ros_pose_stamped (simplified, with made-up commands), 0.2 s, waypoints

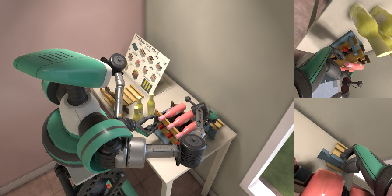R 628 -156 76, 0 0 -100, 100 1 0, 6, tips 15 37 124, 25 57 126, 6 57 125, -10 40 59, -21 40 53. L 361 -34 154, 99 -8 9, -8 22 97, 41, tips 15 -19 124, 23 -75 125, 6 -75 125, -10 -40 66, -22 -39 59. Base. Camera -124 -651 1093, 41 58 -70, 82 -57 1
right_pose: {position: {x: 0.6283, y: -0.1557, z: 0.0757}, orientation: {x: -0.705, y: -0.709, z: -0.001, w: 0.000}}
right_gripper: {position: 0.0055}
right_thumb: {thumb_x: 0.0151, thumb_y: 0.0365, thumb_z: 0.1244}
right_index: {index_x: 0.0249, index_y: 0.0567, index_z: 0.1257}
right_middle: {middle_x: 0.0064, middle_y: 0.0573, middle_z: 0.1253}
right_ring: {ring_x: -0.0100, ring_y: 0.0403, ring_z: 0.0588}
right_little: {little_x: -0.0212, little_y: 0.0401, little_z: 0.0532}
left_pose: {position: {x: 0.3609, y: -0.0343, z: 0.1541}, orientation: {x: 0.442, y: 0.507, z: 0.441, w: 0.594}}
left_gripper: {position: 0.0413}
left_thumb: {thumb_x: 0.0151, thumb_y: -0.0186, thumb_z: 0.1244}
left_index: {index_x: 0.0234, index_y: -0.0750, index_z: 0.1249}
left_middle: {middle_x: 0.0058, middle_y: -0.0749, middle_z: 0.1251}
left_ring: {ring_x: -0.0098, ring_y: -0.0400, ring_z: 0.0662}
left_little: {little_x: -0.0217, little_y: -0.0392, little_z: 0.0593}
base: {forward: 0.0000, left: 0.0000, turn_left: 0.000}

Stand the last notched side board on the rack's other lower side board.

right_pose: {position: {x: 0.6271, y: -0.1560, z: 0.0774}, orientation: {x: -0.700, y: -0.715, z: -0.004, w: 0.002}}
right_gripper: {position: 0.0000}
right_thumb: {thumb_x: 0.0181, thumb_y: 0.0637, thumb_z: 0.1120}
right_index: {index_x: 0.0211, index_y: 0.0423, index_z: 0.1195}
right_middle: {middle_x: 0.0053, middle_y: 0.0447, middle_z: 0.1189}
right_ring: {ring_x: -0.0100, ring_y: 0.0416, ring_z: 0.0565}
right_little: {little_x: -0.0211, little_y: 0.0413, little_z: 0.0509}
left_pose: {position: {x: 0.3609, y: -0.0344, z: 0.1544}, orientation: {x: 0.441, y: 0.508, z: 0.439, w: 0.596}}
left_gripper: {position: 0.0411}
left_thumb: {thumb_x: 0.0159, thumb_y: -0.0183, thumb_z: 0.1245}
left_index: {index_x: 0.0234, index_y: -0.0753, index_z: 0.1252}
left_middle: {middle_x: 0.0060, middle_y: -0.0751, middle_z: 0.1251}
left_ring: {ring_x: -0.0098, ring_y: -0.0400, ring_z: 0.0663}
left_little: {little_x: -0.0219, little_y: -0.0391, little_z: 0.0595}
base: {forward: -0.0006, left: -0.0007, turn_left: 0.000}
